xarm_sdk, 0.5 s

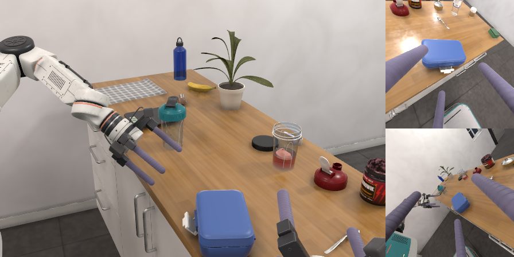R 592 -410 342, 49 87 -8, 87 -48 5, 116. L 534 84 190, 62 -54 -57, -35 -84 41, 116. Camera 270 -779 726, 34 84 -43, 93 -37 0
right.set_servo_cartesian([591.5, -410.4, 341.6, 149.8, -84.8, 91.1])
right.set_gripper_position(850)
left.set_servo_cartesian([533.6, 83.6, 189.8, 144.2, -44.9, 4.5])
left.set_gripper_position(850)

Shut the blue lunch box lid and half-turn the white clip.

finish()
